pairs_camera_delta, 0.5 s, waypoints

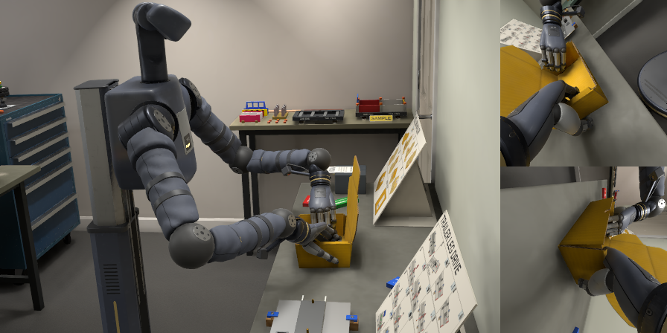R 220 247 1664, 74 66 13, 9 -29 95, 6, tips 12 41 123, 21 62 124, 4 63 124, -13 62 121, -27 64 110. L 201 196 1875, 7 96 26, 8 -27 96, 28, tips 15 -26 124, 21 -68 125, 4 -68 125, -12 -68 122, -27 -70 109. Base. Camera 736, -6 -96 -28

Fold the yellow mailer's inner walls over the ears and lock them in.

R: position x=+5 y=+13 z=+4 rotation rx=-0.6 ry=+0.0 rz=-1.1 grip=+4 thumb thumb_x=+0 thumb_y=-2 thumb_z=+0 index index_x=+0 index_y=+3 index_z=+0 middle middle_x=+0 middle_y=+2 middle_z=+0 ring ring_x=+0 ring_y=+3 ring_z=+0 little little_x=+0 little_y=+3 little_z=+0 | L: position x=+1 y=+8 z=+4 rotation rx=+0.8 ry=+0.0 rz=+0.5 grip=+2 thumb thumb_x=+0 thumb_y=+0 thumb_z=+0 index index_x=+1 index_y=-3 index_z=+2 middle middle_x=+0 middle_y=+0 middle_z=+0 ring ring_x=+0 ring_y=+0 ring_z=+0 little little_x=+0 little_y=+0 little_z=+0 | base forward=+0 left=+0 turn_left=+0.0
